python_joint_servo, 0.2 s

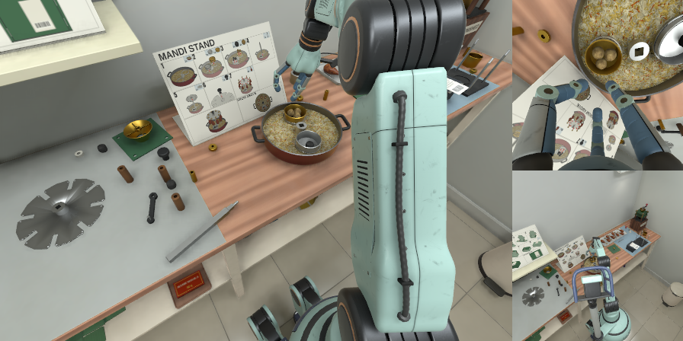R joints 31 28 68 16 67 -151, 538 -276 141, 20 6 -98, -43 90 -3, 44, tips 0 -25 147, 15 15 156, -39 22 147. Torso joints 184. Base. Head -32 52. Camera 42 170 567, 52 -33 -79, -53 -85 0
arm.servo_j([0.547, 0.494, 1.186, 0.271, 1.174, -2.636])
arm.gripper.move(0.044)
arm.move_thumb(0.000, -0.025, 0.147)
arm.move_index(0.015, 0.015, 0.156)
arm.move_middle(-0.039, 0.022, 0.147)
torso.move(0.184)
base.move(0.000, 0.000, 0.000)
head.move(-0.558, 0.907)

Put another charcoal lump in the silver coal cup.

arm.servo_j([0.546, 0.501, 1.183, 0.265, 1.176, -2.633])
arm.gripper.move(0.045)
arm.move_middle(-0.039, 0.023, 0.147)
torso.move(0.208)
